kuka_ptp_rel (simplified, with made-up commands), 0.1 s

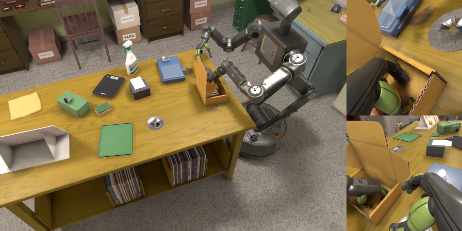R joints 25 31 9 114 73 -94 28, 450 -213 910, -12 66 -74, 98 20 1, 72, tips 15 3 124, 24 90 125, 7 91 125, -10 41 66, -21 39 59. L joints 71 15 -86 100 42 -73 56, 467 -66 779, -1 5 -100, -85 52 3, 33, tips 15 -23 124, 23 -71 125, 7 -71 125, -10 -40 66, -21 -39 60. Torso joints 313. Base. Camera 1122 1221 2125, -18 -62 -76, -95 31 -3

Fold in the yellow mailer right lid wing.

R: PTP_REL {A1 0.06, A2 -0.02, A3 -0.05, A4 -0.16, A5 -0.03, A6 0.01, A7 -0.07}
L: PTP_REL {A1 -0.31, A2 -0.03, A3 -0.17, A4 -0.29, A5 -0.29, A6 0.33, A7 -0.03}
L: GRIP(33.3)
